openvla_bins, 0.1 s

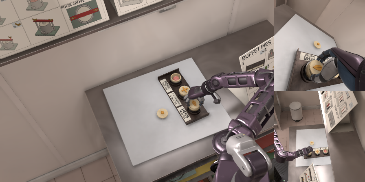R 273 60 1508, 9 56 83, -99 -5 14, 43, tips 12 10 105, 20 65 105, 6 66 106, -8 35 49, -18 34 45. Base. Camera 1374, -9 -56 -83

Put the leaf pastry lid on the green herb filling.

129 129 130 128 128 128 88 128 128 128 128 128 128 128 128 128 128 128 128 128 128 128 128 128 128
